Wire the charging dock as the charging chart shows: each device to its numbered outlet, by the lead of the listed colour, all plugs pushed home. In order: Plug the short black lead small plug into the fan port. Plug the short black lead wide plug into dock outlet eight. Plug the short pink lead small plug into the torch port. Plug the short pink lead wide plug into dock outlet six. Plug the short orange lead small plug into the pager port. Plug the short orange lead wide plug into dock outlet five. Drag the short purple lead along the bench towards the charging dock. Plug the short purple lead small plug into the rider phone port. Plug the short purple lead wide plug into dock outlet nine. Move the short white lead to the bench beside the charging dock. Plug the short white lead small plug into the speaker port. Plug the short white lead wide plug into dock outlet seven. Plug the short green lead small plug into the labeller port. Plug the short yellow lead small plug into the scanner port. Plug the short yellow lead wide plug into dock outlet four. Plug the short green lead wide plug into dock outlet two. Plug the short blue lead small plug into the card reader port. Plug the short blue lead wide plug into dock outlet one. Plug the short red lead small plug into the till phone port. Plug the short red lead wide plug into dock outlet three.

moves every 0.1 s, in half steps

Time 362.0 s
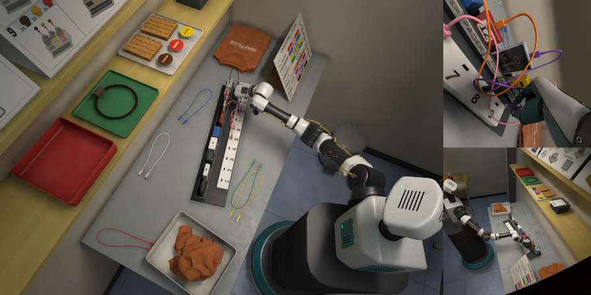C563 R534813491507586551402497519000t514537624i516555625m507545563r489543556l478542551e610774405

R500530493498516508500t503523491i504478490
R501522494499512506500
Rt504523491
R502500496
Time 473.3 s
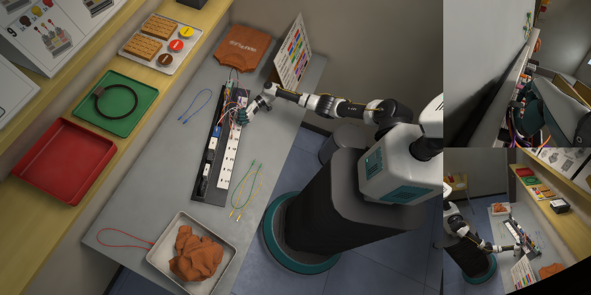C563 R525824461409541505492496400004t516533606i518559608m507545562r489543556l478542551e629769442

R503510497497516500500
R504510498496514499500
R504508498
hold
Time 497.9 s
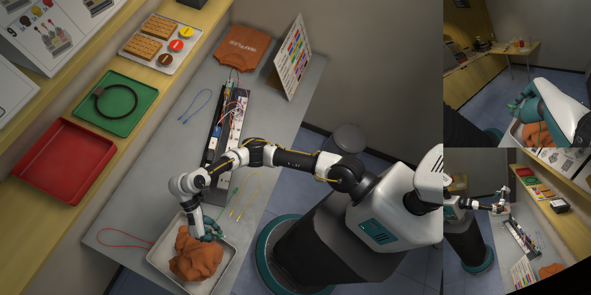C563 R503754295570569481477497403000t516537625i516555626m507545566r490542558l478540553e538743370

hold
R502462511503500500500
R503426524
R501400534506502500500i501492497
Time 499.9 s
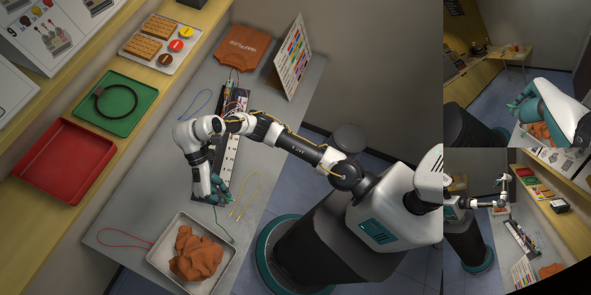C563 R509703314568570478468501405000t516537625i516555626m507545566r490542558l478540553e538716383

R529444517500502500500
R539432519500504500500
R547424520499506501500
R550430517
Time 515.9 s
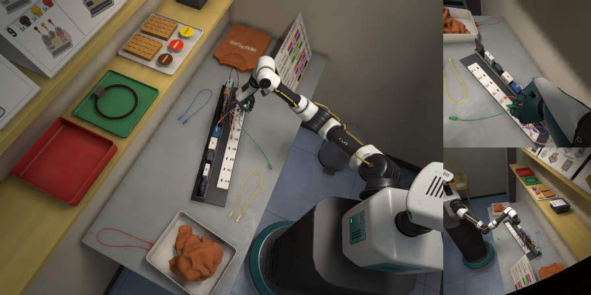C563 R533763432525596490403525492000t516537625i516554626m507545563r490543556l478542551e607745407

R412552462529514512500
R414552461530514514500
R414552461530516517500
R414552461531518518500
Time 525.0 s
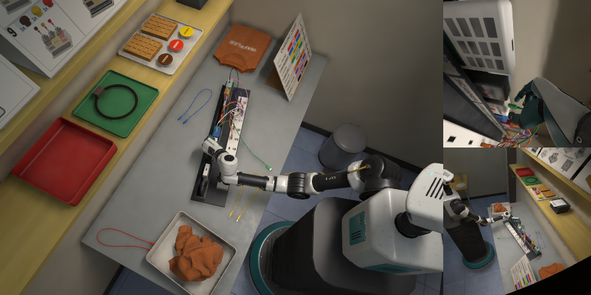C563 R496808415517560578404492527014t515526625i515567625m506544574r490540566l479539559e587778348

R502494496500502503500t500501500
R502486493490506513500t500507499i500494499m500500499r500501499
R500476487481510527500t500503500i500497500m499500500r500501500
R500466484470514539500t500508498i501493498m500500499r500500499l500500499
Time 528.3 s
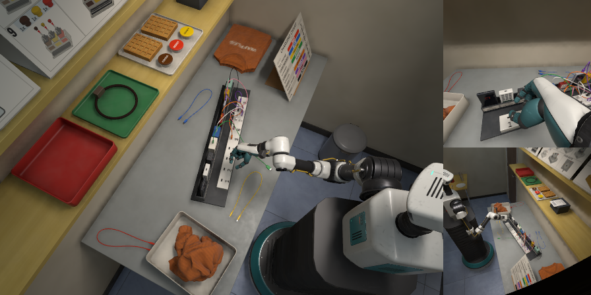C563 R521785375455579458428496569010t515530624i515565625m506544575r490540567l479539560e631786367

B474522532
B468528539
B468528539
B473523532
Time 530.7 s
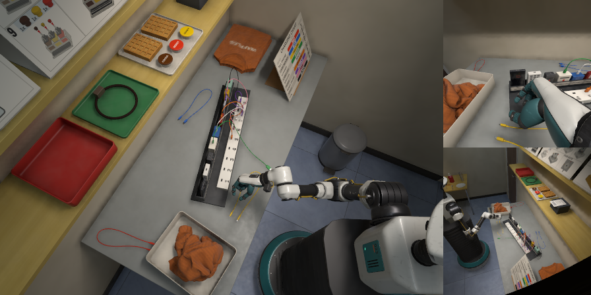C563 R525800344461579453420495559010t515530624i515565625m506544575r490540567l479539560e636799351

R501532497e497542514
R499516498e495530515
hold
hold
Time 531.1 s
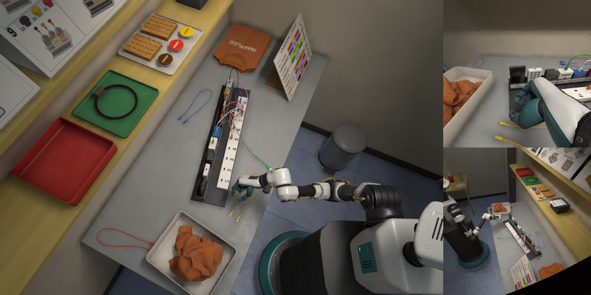C563 R525803345461579453420495559010t515530624i515565625m506544575r490540567l479539560e635805353

hold
hold
hold
R501528497497492499500
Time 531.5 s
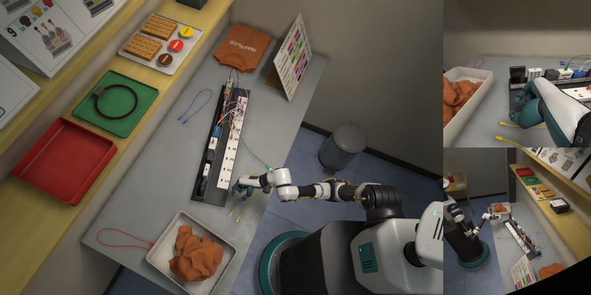C563 R525803344461579453419495559010t515530624i515565625m506544575r490540567l479539560e635805352

R502556499494484502500
R501576502489484502500
R501572502486486504500
R503566501483490504500
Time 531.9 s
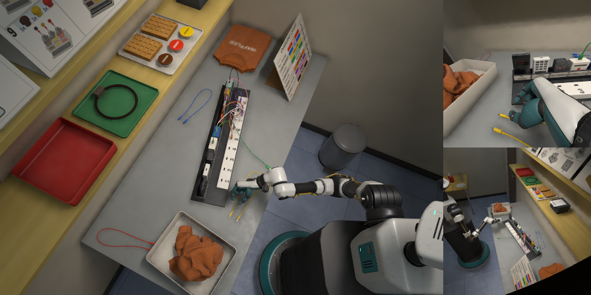C563 R525817344465574443413498550010t515530624i515565625m506544575r490540567l479539560e641803357

R503552501483494504500
R502530499
hold
hold
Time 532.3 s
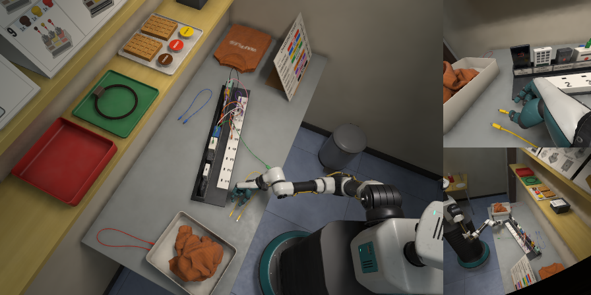C563 R525823344465570438413500549010t515530624i515565625m506544575r490540567l479539560e644802358

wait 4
R500498496
hold
hold
hold
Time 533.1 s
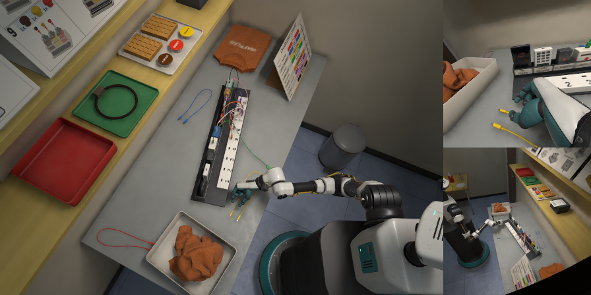C563 R525823344465570438413500549010t515530624i515565625m506544575r490540567l479539560e643802358

R490512480
R478528462502502499500
R472540449
R476540454502502499500
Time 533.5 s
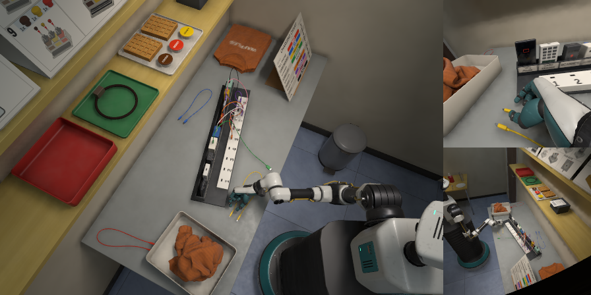C563 R522828339465571439413500549010t515530624i515565625m506544575r490540567l479539560e639807347

R482538469502502499500
R492534484
R497520495
hold
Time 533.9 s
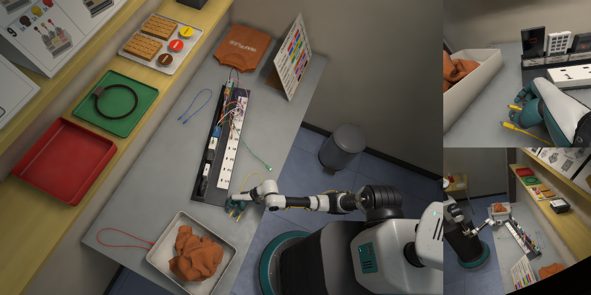C563 R519835334465571439413500550010t515530624i515565625m506544575r490540567l479539560e637809339

hold
Rt499499500
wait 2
R502500499503500501500t499504500i500496500
hold
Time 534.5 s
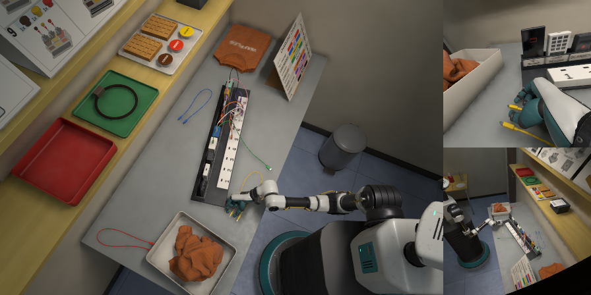C563 R519835334465572440413500550008t516530624i515563625m506544575r490540567l479539560e637810339

Ri500496500
R500500500502502499500t499504500i501496500
Rt499504500i501496500
Ri501496500
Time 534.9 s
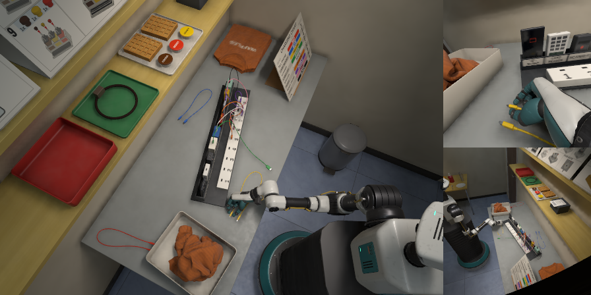C563 R520835335465572441414500551002t517534624i516558625m506544575r490540567l479539560e637810338

Rt498504500i500496500
Rt498505500i500496500
Ri500496500
Rt498502499i500498499
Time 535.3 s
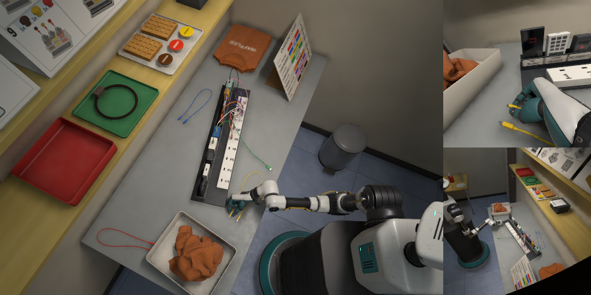C563 R520835335465572441414500551000t517536625i516556626m506544575r490540567l479539560e637810338

Rt499506497i501494497m500500498r500500498l500500498
Rt499511496i502490496m500500497r500500497
Rt499512496i502490496l501500497
Rm500500497r500500497l501501497
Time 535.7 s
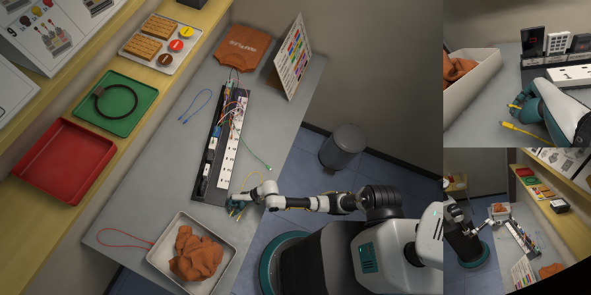C563 R520835335465572441414500551000t517538624i517555625m506544572r490540564l479539557e637810338

Rm500500497r500500497
R499478498507494500500m500500497r500500497l501500498
R498440497522486500500m500500497r500500497l500500498
R494398499536480501500t500509497i501492497m500500497l500500498
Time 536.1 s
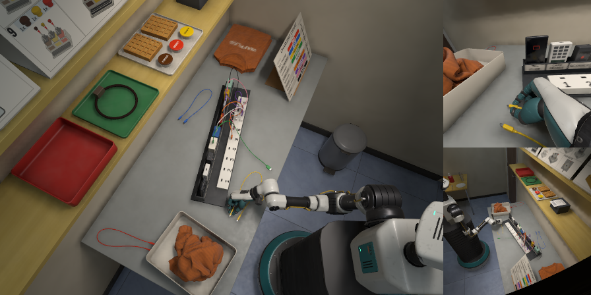C563 R519828335468577445411495545000t516538624i517555625m506544568r490540560l479540555e636809339

R493374504544478503500t501507498i501493498m500500497r500500497l500500498
R491362508547478503500t501509497i501491497m500500497l500501498
R491358513546482506500t501510497m500500497r500501498l500501498
R487366525545488504500i502489496m500500497
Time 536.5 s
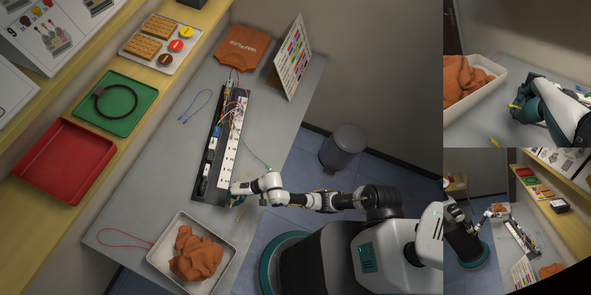C563 R518802338471590468407481530000t516538624i516555625m506544565r491540558l479541552e624808340

R478378544549492502500i502490496m500501498r499501499l500501499
R466404569552500496500r499501499l500501499
R455442593551508487500t500507498i500493498m500501499
R446472610549512481500t501508497i501493497r500501499
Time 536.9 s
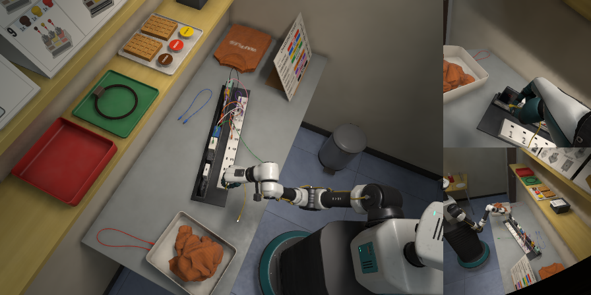C563 R511787355476597501406477523000t516537624i516555625m506545563r490541557l478542551e604801341

R444490616545512478500t501510497i502491497r500502499
R445502618543512475500t501511496i502490496
R445512618542510473500
R448524609539506473500
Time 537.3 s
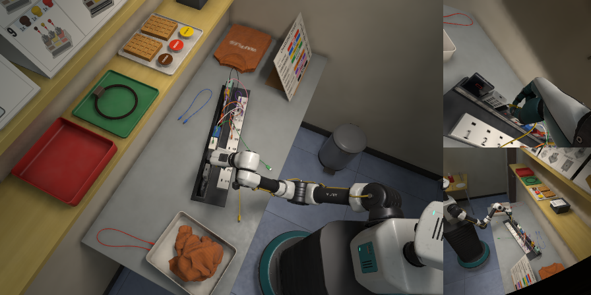C563 R500788380495595530404487524000t517538624i517555625m506545563r490543556l478542551e590791345

R452534599535502473500
R462540581527498476500
R471540563522496479500
R484532541515496486500
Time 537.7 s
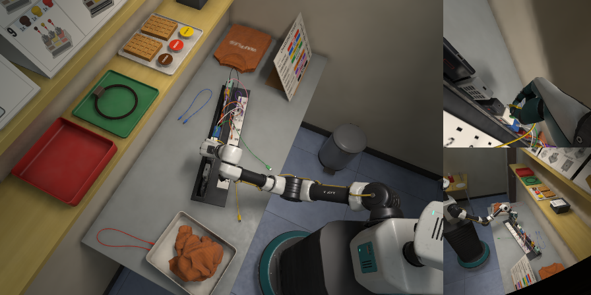C563 R493795396510589545402500522000t517538624i517555625m506545563r490543556l478542551e582783346

R492516517
hold
Rt501506498i501493498
Rt500503499i500496499m500499501r500500501l500499501
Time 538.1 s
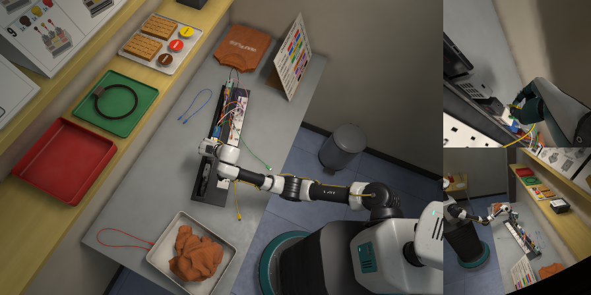C563 R493797397511588547402501521000t517538624i517555625m506545563r490543556l478542551e581781346

Rm500499502r500499502
Rt500504499m500499503l501499502
Rm500500503r500499502
hold
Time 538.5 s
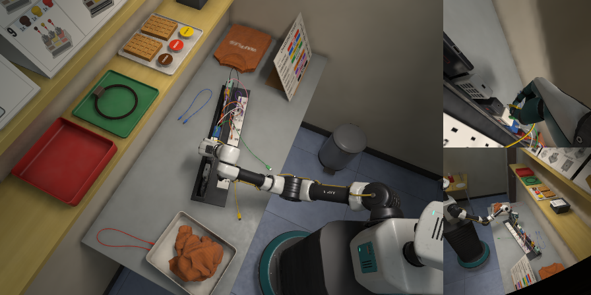C563 R493797397511588547402501521000t517537624i516555625m507544566r490542558l479541553e581782346

hold
hold
R503496498
R503494498
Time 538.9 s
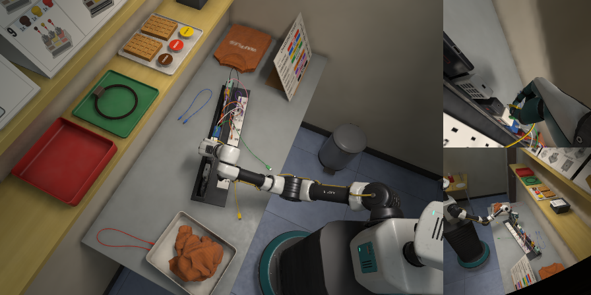C563 R493797397511588547402500521000t517537624i516555625m507544566r490542559l479541553e581782346

hold
hold
hold
hold
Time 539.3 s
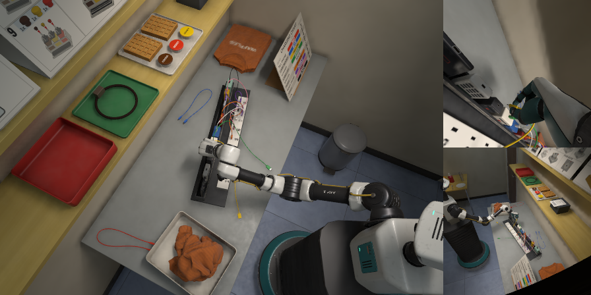C563 R493797397511588547402500521000t517537624i516555625m507544566r490542559l479541553e581782346

hold
hold
R503496498
hold
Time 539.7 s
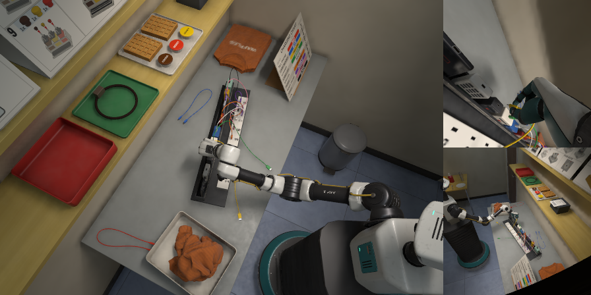C563 R493797397511588547402500521000t517537624i516555625m507544566r490542559l479541553e581782346

hold
hold
hold
hold
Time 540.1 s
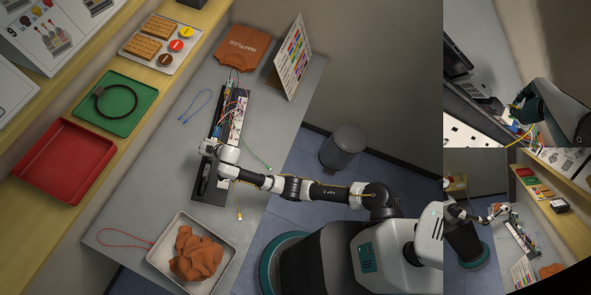C563 R493797397511588547402500521000t517537624i516555625m507544566r490542559l479541553e581782346

hold
hold
R502512496509496499500
R503526493517494501500t500508498i501492497
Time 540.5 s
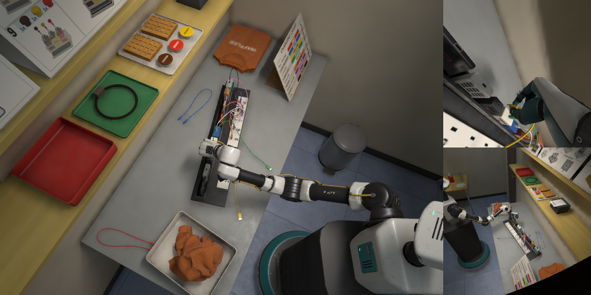C563 R493798397510586550402500520000t517537624i516555625m507544566r490542559l479541553e581782346

R504532491519494500500t501510497i502489496m500500498r500501499l500500499
R502522492514496500500i502490496r500501498l500501499
R501512494m500500497l500501498
R502504496503498501500r500501498
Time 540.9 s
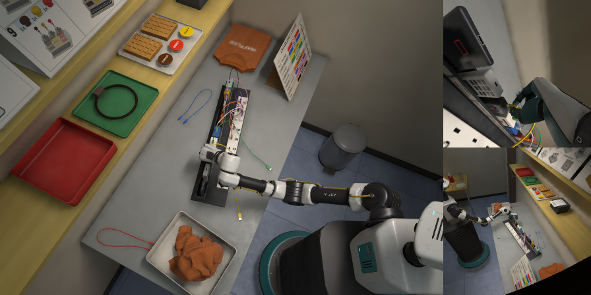C563 R493803397509582557402499517000t517537624i517555625m507545564r490543557l478542552e584786343

R502496499
hold
hold
R503496498
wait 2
R501500502498506497500
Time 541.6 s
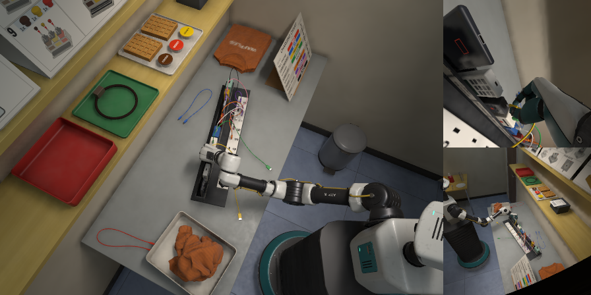C563 R493803397509582557401498517000t517537624i517555625m507545563r490543556l478542551e584787343

R499502503494510494500
R498502501495508496500
R502500499
R504500500504500500500
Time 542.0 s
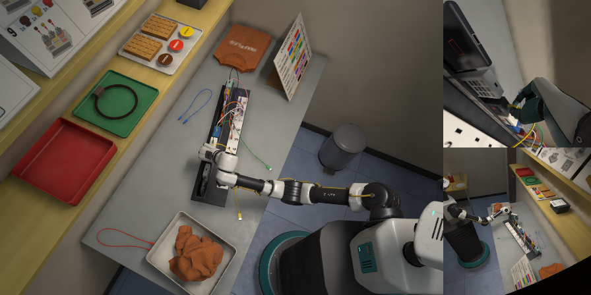C563 R493804397513583555402501522000t517538624i517555625m507545563r490543556l478542551e582785343

R506500501509500499500
R502502496518500495500
R502504492529500493500
R499508487535500492500
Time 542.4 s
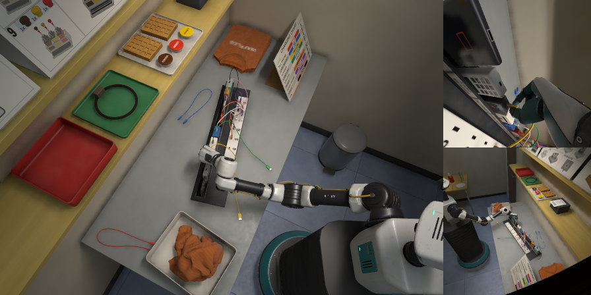C563 R493805397516574566402501522000t517538624i517555625m507545563r490543556l478542551e582786340

R500510486533500493500t500512496i501488496
R501508490523500495500t501515495i502486495
Rt502517494i503484494
Rt502518493i503482492
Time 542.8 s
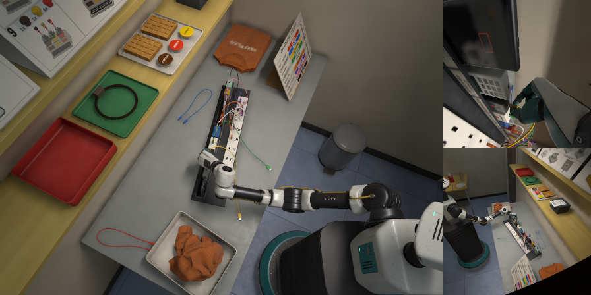C563 R493805396517564575402501522000t517538624i516555625m507544563r490543556l478542551e582787336

Rt502520492i504479491
Rt502521491i504478490
Ri504479490
Rt503521491
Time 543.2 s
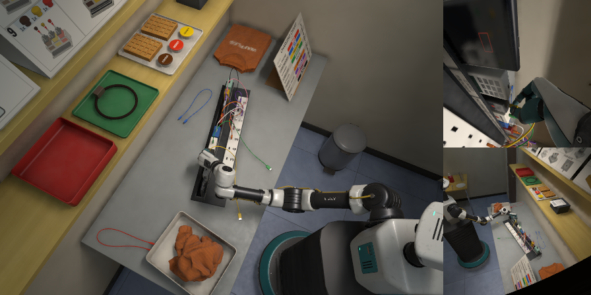C563 R493805396517564575402501522000t516539624i517555625m507544563r490543556l478542551e582787336

hold
R504502500499498498500
R504504500500498500500
R506508498502500503500
R506512498503502508500
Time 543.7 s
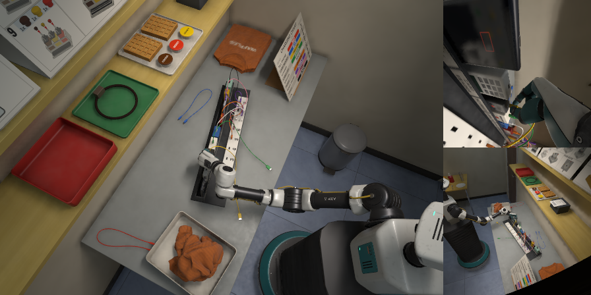C563 R493805396516563576402500521000t517539624i517555625m507544563r490543556l478542551e583788336

R506514498501504509500
R504516500501504509500
R506514501500504507500
R506512498500504504500
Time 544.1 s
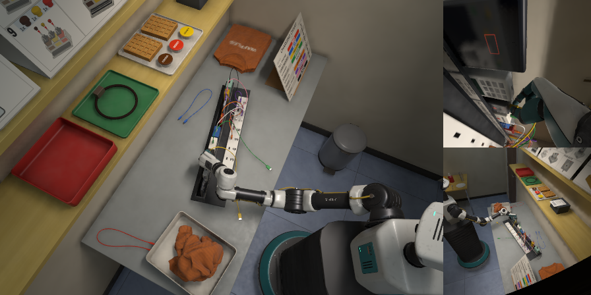C563 R493807396514563576403493523000t516539624i517555625m507544563r490543556l478542551e585790336

hold
hold
hold
R506506501
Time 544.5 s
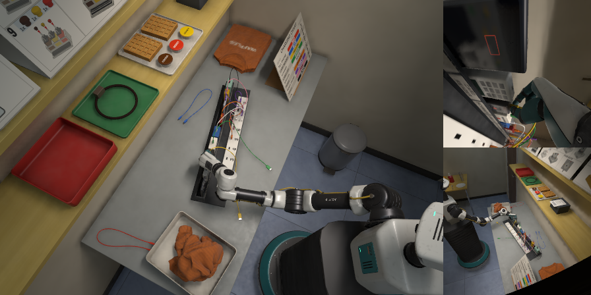C563 R493807396514563576403492524000t515539624i517555625m507544563r490543556l478542551e585790335

R506502501
R506498501
R504496500
Rt505520492
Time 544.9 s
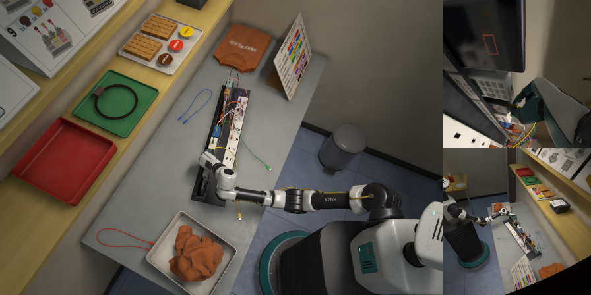C563 R493806396514563576403493524000t516539624i517555625m507544563r490543556l478542551e585790335

hold
hold
R504498500
hold
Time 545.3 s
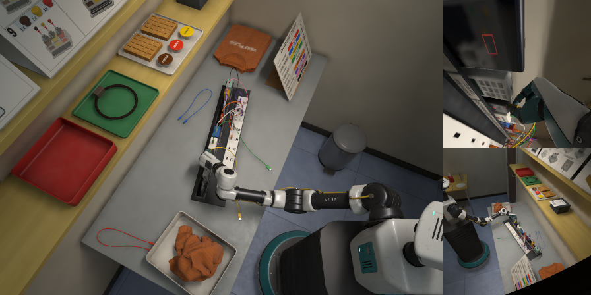C563 R493806396514563576403493524000t517539624i517555625m507544563r490543556l478542551e585790335

hold
Rt501510497i501488496
Rt499500500i500499500
Rt500498500i500502500
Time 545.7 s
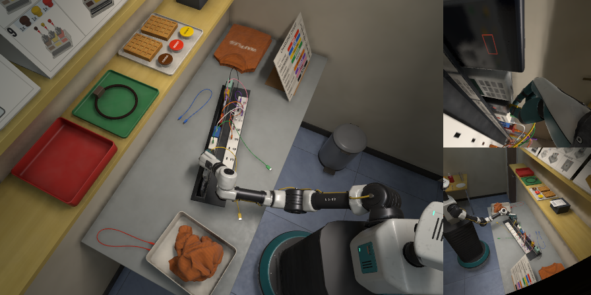C563 R493806396514563576403493524000t517538624i516556626m507544563r490543556l478542551e585790335

Rt500496500i500504500
Rt500490500i499510499m500500502r500499502l500499501
Rt499490500i499511499m500497504r500498505l501497503
Ri499508500m500499507r500499504l500498505
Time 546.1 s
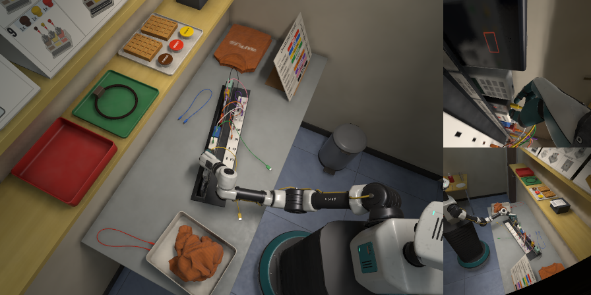C563 R493807396515564576403493525009t516530624i516564625m507544565r490542558l478540552e585790336

Rt499497500i500503500m500500504r500497504l500499503
Rt499499500i500499500m500501506r500498504l500500502
R501492497l501500502
R502490499m500500504
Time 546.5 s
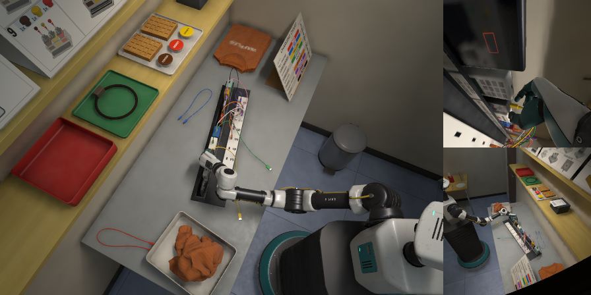C563 R493807396515563576403493525014t515527624i515567625m507543572r490539563l478539556e585790336

Rr500500502
Rl500500502
Rm499500501
Rr500501501l500500502
R501492494
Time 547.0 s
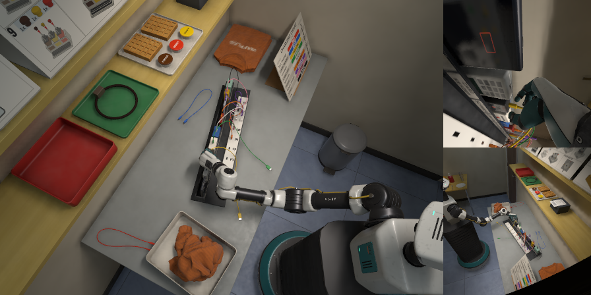C563 R493806396515563576403493524014t515527624i515567625m506543574r490540566l479539559e585790336

R499472479
R494444461
R493418452
R493404455501502502500
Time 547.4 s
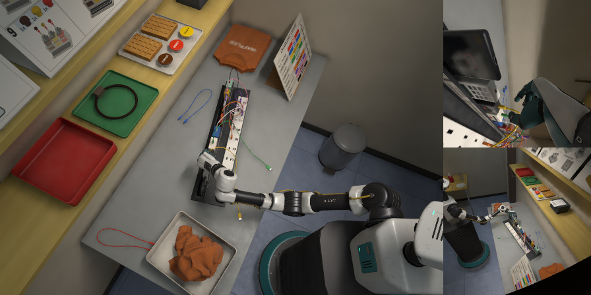C563 R492795389514563576403493524013t515527624i516567625m506543574r490540566l479539559e583788332

R496404467
R499416479501502502500
R501446490
R502478496
